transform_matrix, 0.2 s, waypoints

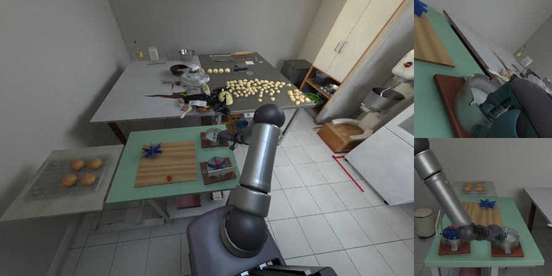R 617 -145 47, 31 21 -93, 77 52 38, 1, tips 15 37 124, 21 55 126, 5 51 124, -13 51 121, -27 58 109. Base. Camera 18 130 811, 64 -19 -74, -29 -96 0
matrix: -0.562 0.766 0.313 0.617 0.827 0.522 0.209 -0.145 -0.004 0.376 -0.926 0.047; gripper: 0.001; thumb: 0.015 0.037 0.124; index: 0.021 0.055 0.126; middle: 0.005 0.051 0.124; ring: -0.013 0.051 0.121; little: -0.027 0.058 0.109
base: 0.000 0.000 0.000

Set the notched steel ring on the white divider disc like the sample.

matrix: -0.553 0.773 0.312 0.617 0.833 0.512 0.209 -0.145 0.002 0.375 -0.927 0.067; gripper: 0.013; thumb: 0.015 0.029 0.123; index: 0.021 0.063 0.125; middle: 0.005 0.060 0.124; ring: -0.014 0.061 0.121; little: -0.028 0.065 0.109
base: 0.000 0.001 0.000
